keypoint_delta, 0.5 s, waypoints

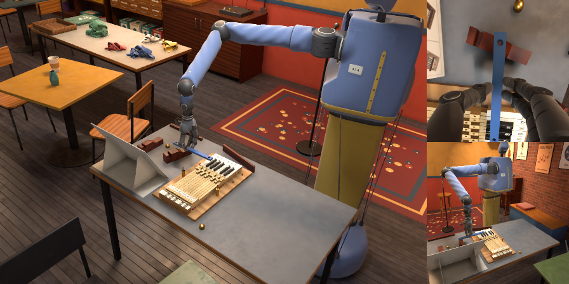R -114 1178 1747, 1 100 -1, 59 0 81, 16, tips 0 -21 176, 15 18 178, -15 18 178. Base. Camera 1293, 1 55 84, 100 -2 0

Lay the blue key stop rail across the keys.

R547480306508500510492500485t500517492i500486495m500485495 B500500500
